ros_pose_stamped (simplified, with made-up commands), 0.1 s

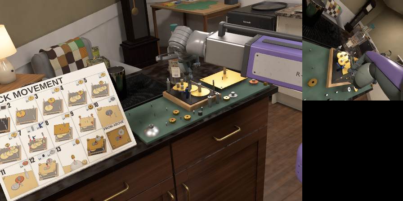R 608 323 141, 5 -18 -98, 96 -25 10, 5, tips 14 37 122, 23 55 121, 6 59 123, -8 29 66, -17 31 59. Base. Camera -411 626 599, 88 -13 -45, -21 -97 -12
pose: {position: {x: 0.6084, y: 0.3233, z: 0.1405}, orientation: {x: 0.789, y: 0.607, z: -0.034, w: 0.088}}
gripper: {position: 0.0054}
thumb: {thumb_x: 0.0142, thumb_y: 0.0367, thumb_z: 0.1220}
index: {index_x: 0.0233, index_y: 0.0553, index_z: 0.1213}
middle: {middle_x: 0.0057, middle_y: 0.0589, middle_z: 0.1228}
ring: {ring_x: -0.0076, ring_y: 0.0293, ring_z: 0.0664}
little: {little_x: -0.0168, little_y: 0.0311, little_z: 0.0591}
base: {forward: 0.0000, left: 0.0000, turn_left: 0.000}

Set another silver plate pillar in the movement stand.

pose: {position: {x: 0.6079, y: 0.3234, z: 0.1356}, orientation: {x: 0.790, y: 0.606, z: -0.035, w: 0.089}}
gripper: {position: 0.0000}
thumb: {thumb_x: 0.0152, thumb_y: 0.0430, thumb_z: 0.1200}
index: {index_x: 0.0227, index_y: 0.0530, index_z: 0.1210}
middle: {middle_x: 0.0057, middle_y: 0.0563, middle_z: 0.1216}
ring: {ring_x: -0.0080, ring_y: 0.0295, ring_z: 0.0654}
little: {little_x: -0.0159, little_y: 0.0311, little_z: 0.0599}
